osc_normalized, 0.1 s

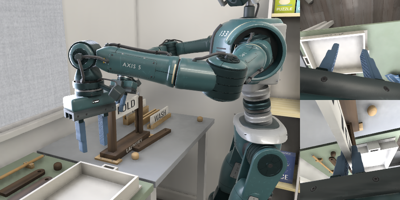R 531 -27 197, 15 39 -91, -93 35 0, 8. L 469 514 279, -1 1 -100, 65 76 0, 45. Base. Camera 257 1142 560, 12 -96 -26, -99 -12 -2

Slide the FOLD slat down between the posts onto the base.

[-0.002, 0.002, -0.124, 0.000, 0.000, 0.000, 1.00, 0.000, 0.000, 0.000, 0.000, 0.000, 0.000, 0.17, 0.000, 0.000, 0.000]
